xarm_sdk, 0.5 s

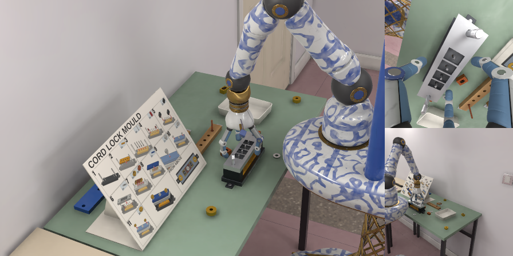R 372 64 75, -3 0 -100, 100 1 -3, 97, tips 0 -56 147, 49 28 147, -49 28 147. Base. Camera -243 1433 1209, 41 -71 -57, -88 -47 -5
arm.set_servo_cartesian([371.9, 64.2, 75.2, -178.3, -0.2, 90.5])
arm.set_gripper_position(579)
arm.move_thumb(0.0, -56.3, 146.9)
arm.move_index(49.1, 28.3, 146.6)
arm.move_middle(-48.5, 28.4, 146.6)
base.move(0.0, 0.0, 0.0)

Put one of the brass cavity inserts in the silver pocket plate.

arm.set_servo_cartesian([393.6, 14.2, 113.6, -178.8, -0.2, 64.8])
arm.set_gripper_position(578)
arm.move_thumb(0.0, -56.9, 147.0)
arm.move_index(49.0, 28.8, 146.8)
arm.move_middle(-49.0, 28.6, 146.8)
